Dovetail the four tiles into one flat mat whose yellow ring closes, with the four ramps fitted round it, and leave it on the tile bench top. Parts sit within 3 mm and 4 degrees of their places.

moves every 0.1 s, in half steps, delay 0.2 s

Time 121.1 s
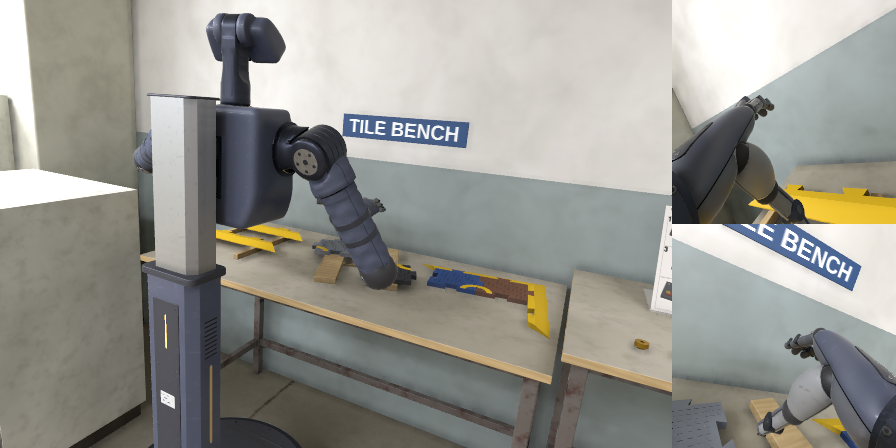C515 R534599640522564573557430544096t515488623i521606624m504606626r487607622l472604602e535604519 L438594686525565572510572431096t515536607i521370607m504370609r488369604l469375583e351558629

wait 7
R497506505494498503500
R492512511486494504500
R487518520479492505500
R482522525473490508500
R478526528469488509500
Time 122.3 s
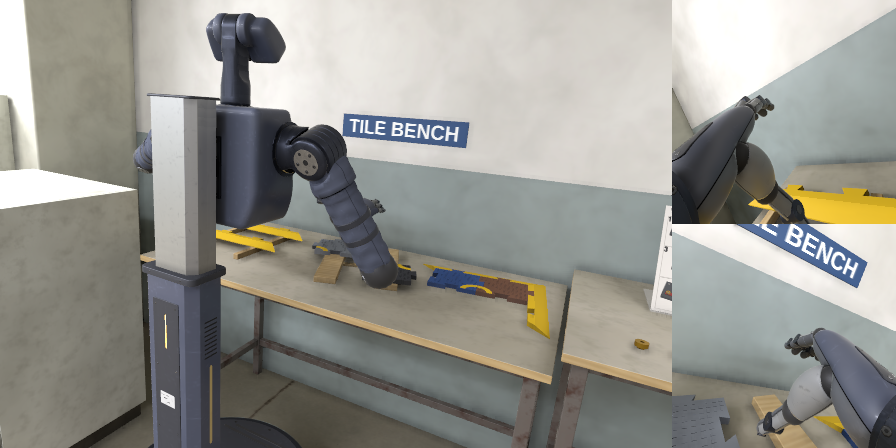C515 R533601641520568571557433548096t515488623i521606624m504606626r487607622l472604602e536603520 L438594686525565572510572431096t515536607i521370607m504370609r488369604l469375583e351558629

R478528528467488509500
R478528530467488509500
R478528530467486507500
R478526530464486505500e507470560
R478526530464488505500e502468562
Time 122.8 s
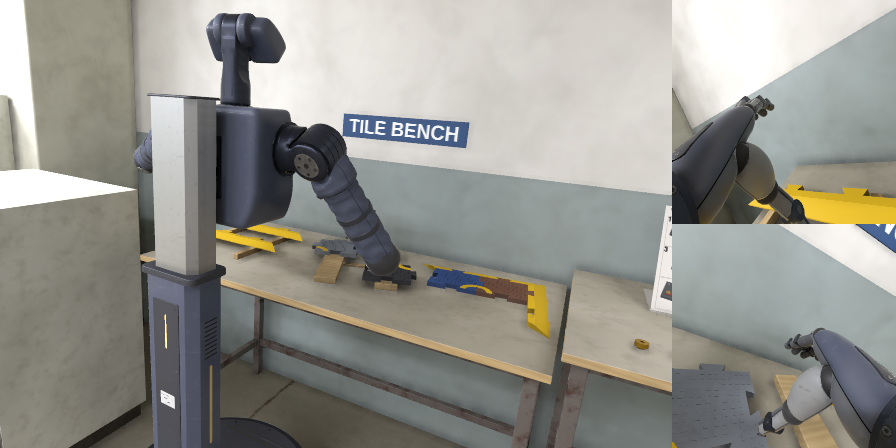C515 R527609648507586550556455570096t515488623i521606624m504606626r487607622l472604602e538599532 L438594686525565572510572431096t515536607i521370607m504370609r488369604l469375583e351558629

R476526530466488505500e493470562
R478526530468488505500
R478526528470488505500
R482526525472490502500
R485520519478492501500
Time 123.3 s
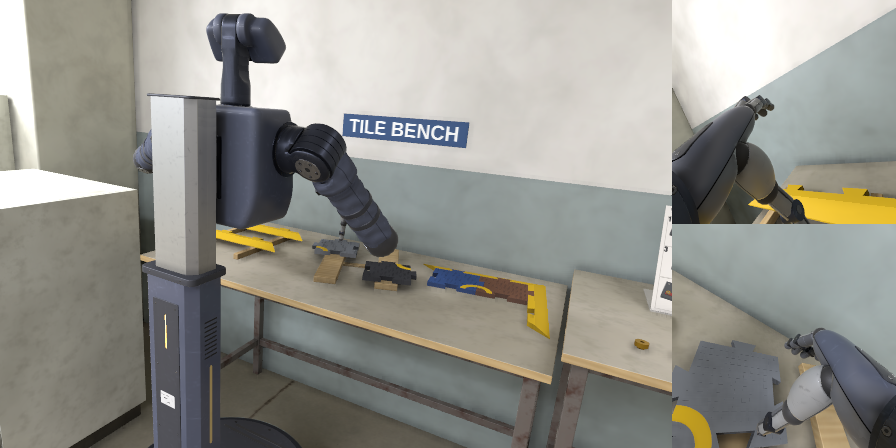C515 R521617655498598521548482586096t515488623i521606624m504606626r487607622l472604602e537591549 L438594686525565572510572431096t515536607i521370607m504370609r488369604l469375583e351558629

R490514512486494500500
hold
R500502502
hold
R500500500
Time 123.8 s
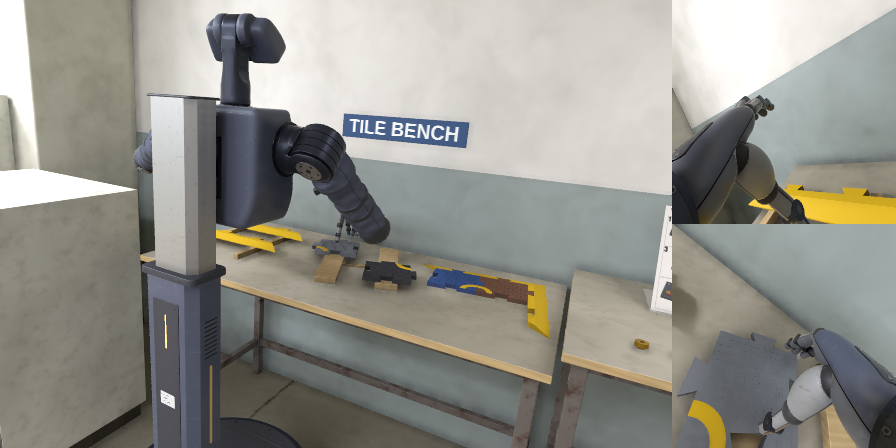C515 R517622659496600504542499591096t515488623i521606624m504606626r487607622l472604602e533587558 L438595686525565572510572431096t515536607i521370607m504370609r488369604l469375583e351558629

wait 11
Rt500498499i500504498m500502499
Rt500490496i500512494m500508496r500504498l500502499
Rt500483491i500516490m500515491r500508495l499507495
Rt501481487i500519486m500515489r500517488l498513490
Rt500485487m500515488r500519486l498514488
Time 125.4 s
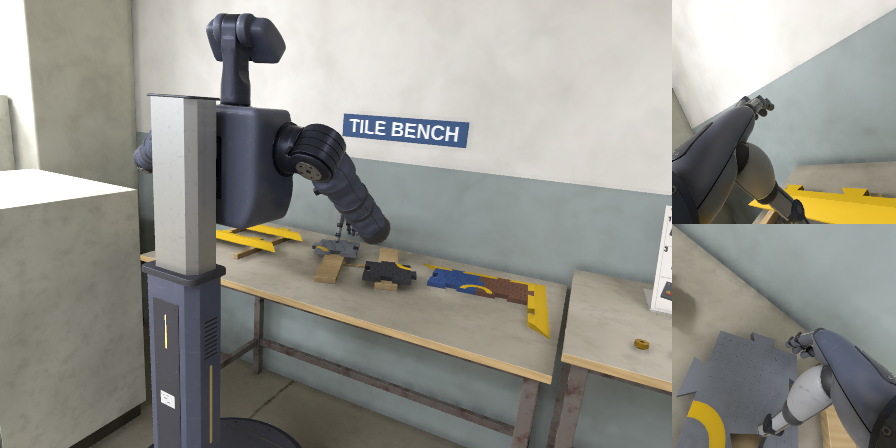C515 R517622659496600504542498591096t515485622i521610622m504609624r487608621l472605602e533587558 L438594686525565572510572431096t515536607i521370607m504370609r488369604l469375583e351558629

Rt499493492i500508493m500511491l498514486
Rt500497497r500508494
Rt500499499
R500502500l499503496
R500514500498500500500
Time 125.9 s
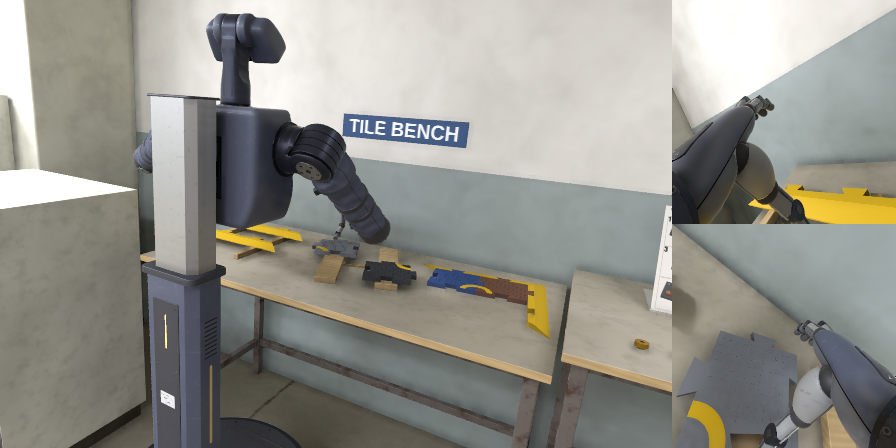C515 R517622659496600504542498591096t515464607i521630608m504630609r487630606l470622587e533587558 L438594686525565572510572431096t515536607i521370607m504370609r488369604l469375583e351558629

R498530500
R498538500
R500540500
R500534500
R498528500
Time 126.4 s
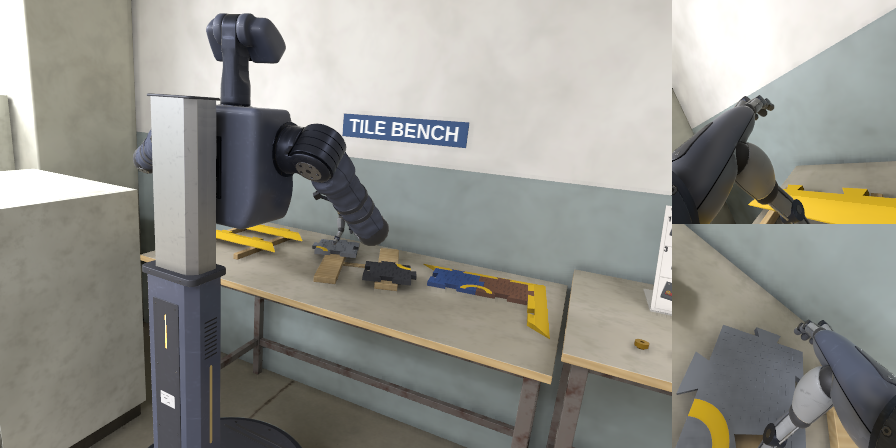C515 R517627659496600503542499591096t515464606i521630607m504630608r487631605l469624585e532588558 L438595686525565572510572431096t515536607i521370607m504370609r488369604l469375583e351558629

R498520500
R500514500
R502508500
hold
hold
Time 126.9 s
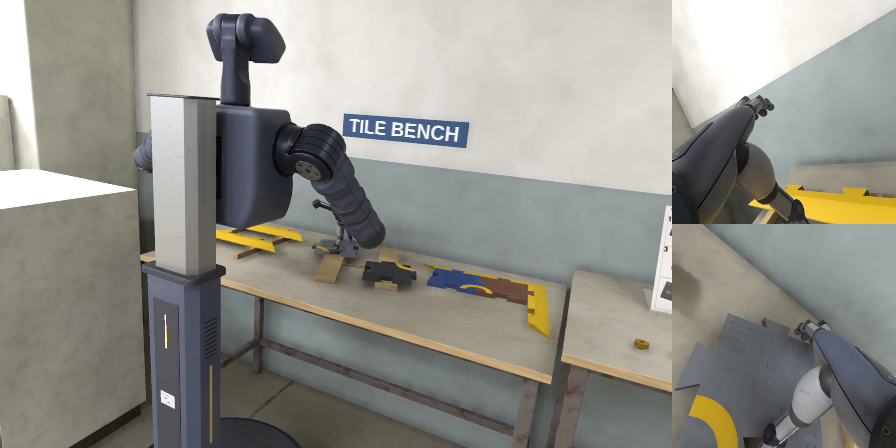C515 R517634659495600503542499591096t515464606i521630607m504630608r487631605l469624585e530590557 L438594686525565572510572431096t515536607i521370607m504370609r488369604l469375583e351558629

hold
R500500500500498500500t500505504i500493505m500495504r500494505l502495506
R498500500500496500500
R496500501500492500500t500504504i500494505m500495504r500499501l502495505
R492500501500490500500t500498498i500496504m500495504l501495505
R494500501i500496504m500495504l500495505
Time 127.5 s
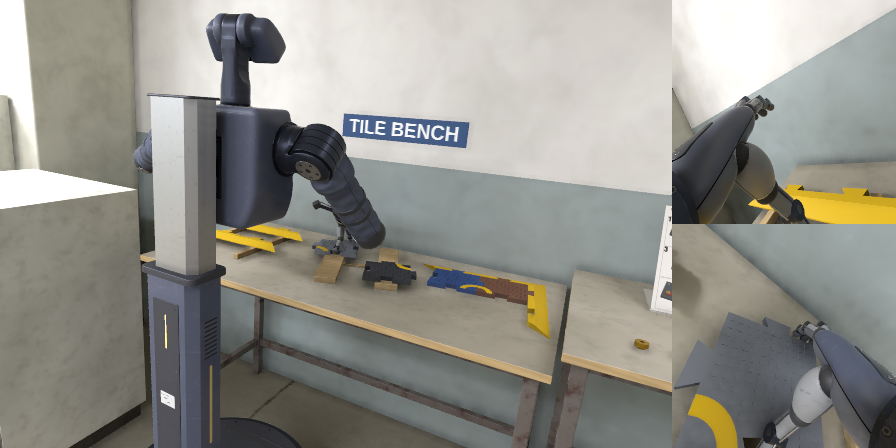C515 R517634659496600503541499591096t515466608i521625611m504627611r487629607l471620590e530590557 L438594686525565572510572431096t515536607i521370607m504370609r488369604l469375583e351558629

Ri500494504m501500500l500495504
R498500498500498500500i501492505m500501499l500495504
Rt500505504i501495503m500497501r500497501l500499500
Rt500515510i500488505m500493503r500496502l500501499
R500502498500500500500t500525514i500481506m500490504r500495503
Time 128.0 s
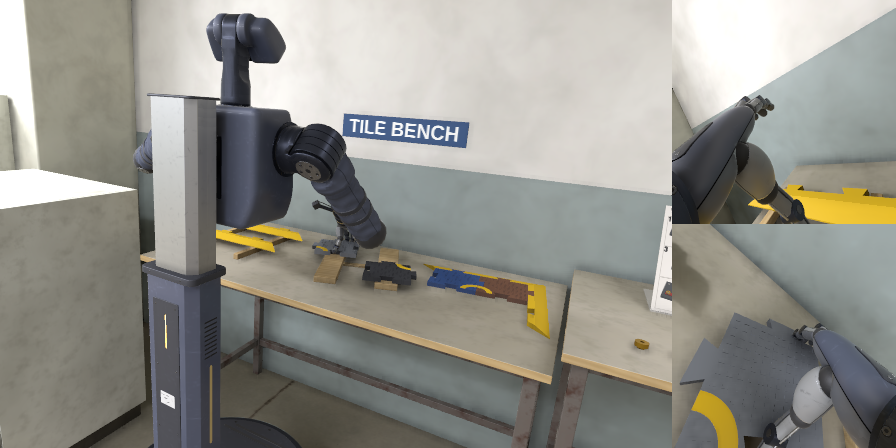C515 R516634659496600503537499593096t515464607i520620616m504624614r487629607l472611597e531590557 L438595686525565572510572431096t515536607i521370607m504370609r488369604l469375583e351558629

Rt501526513i500480506m500490503
Rt501527512i500478507m500488504r500497502l500499501
Rr500496502l500498502
Rm500487504
hold
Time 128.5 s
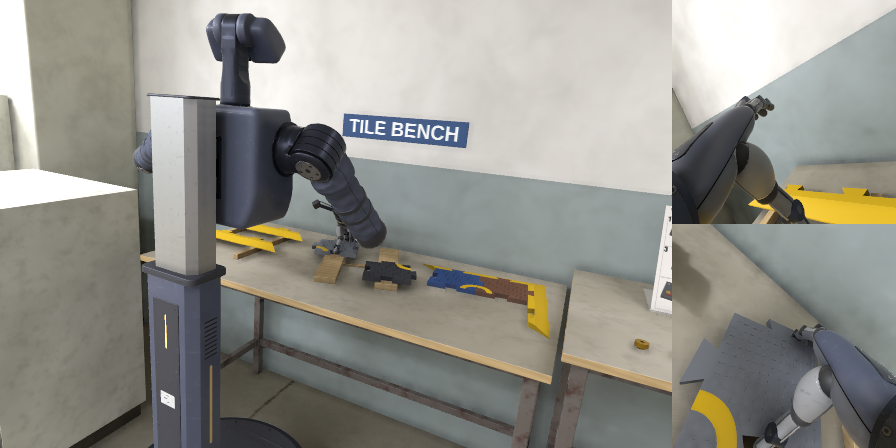C515 R516634659495600503536499593096t515471613i521618617m504621615r487626608l472612597e531589557 L438594686525565572510572431096t515536607i521370607m504370609r488369604l469375583e351558629

hold
R500500500
R500496500t501524510i500477508
R500494500
R500490500
R500484500t499523509r500496502
